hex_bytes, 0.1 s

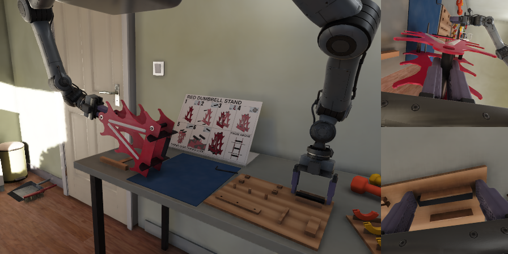R 403 381 711, -7 99 -9, 79 0 -62, 94. L -323 205 993, 89 30 -35, 25 -95 -17, 14. Base. Camera 400, 1 24 97, 100 -4 0

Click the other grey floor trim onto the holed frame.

800800800800800800294800800800800800800FFF800800800
